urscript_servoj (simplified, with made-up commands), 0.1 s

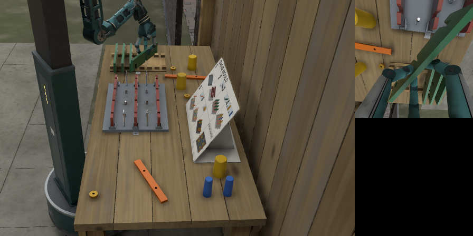R joints -17 -4 116 -36 -96 -117, 376 24 160, 0 2 -100, -57 82 2, 28, tips 0 -10 153, 29 17 152, -20 11 153. Torso joints 836. Base. Camera -591 -1558 1054, 49 65 -58, 82 -58 5
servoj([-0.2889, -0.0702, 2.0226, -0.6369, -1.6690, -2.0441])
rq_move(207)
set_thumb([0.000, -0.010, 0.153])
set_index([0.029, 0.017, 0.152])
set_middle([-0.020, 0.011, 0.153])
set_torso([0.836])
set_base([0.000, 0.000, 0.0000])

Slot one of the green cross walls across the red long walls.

servoj([-0.1241, -0.1407, 2.1204, -0.6597, -1.7372, -2.0134])
rq_move(231)
set_thumb([0.000, -0.003, 0.149])
set_index([0.027, 0.016, 0.153])
set_middle([-0.017, 0.010, 0.151])
set_base([0.000, 0.000, 0.0004])
